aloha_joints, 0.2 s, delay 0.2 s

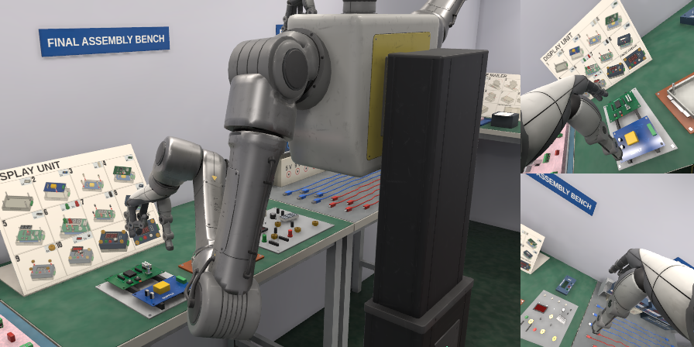R joints 14 118 7 109 -69 64 -149, 478 -370 1376, 0 10 -99, 100 -4 -1, 72, tips 9 -10 133, 16 109 135, 6 47 80, -10 43 72. L joints -7 23 -28 141 -6 -94 36, 416 231 945, 0 0 -100, -100 -6 0, 104, tips 9 10 133, 26 -112 135, 6 -113 135, -10 -43 71. Torso joints 845. Base. Camera -497 898 1418, 64 -72 -28, -75 -66 0
[-0.124, 0.393, -0.497, 2.466, -0.102, -1.632, 0.635, 1.00, 0.009, 0.010, 0.133, 0.026, -0.112, 0.135, 0.006, -0.113, 0.135, -0.010, -0.043, 0.071, 0.237, 2.063, 0.130, 1.910, -1.200, 1.120, -2.601, 0.69, 0.009, -0.010, 0.133, 0.016, 0.109, 0.135, 0.006, 0.047, 0.080, -0.010, 0.043, 0.072, 0.845, 0.000, 0.000, 0.000]

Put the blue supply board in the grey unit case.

[-0.125, 0.393, -0.498, 2.464, -0.102, -1.630, 0.635, 1.00, 0.009, 0.010, 0.133, 0.026, -0.112, 0.135, 0.007, -0.113, 0.135, -0.010, -0.043, 0.071, 0.275, 1.972, 0.032, 1.949, -1.032, 0.971, -2.266, 0.70, 0.009, -0.010, 0.133, 0.017, 0.112, 0.134, 0.006, 0.047, 0.080, -0.010, 0.043, 0.072, 0.846, 0.000, 0.000, 0.000]
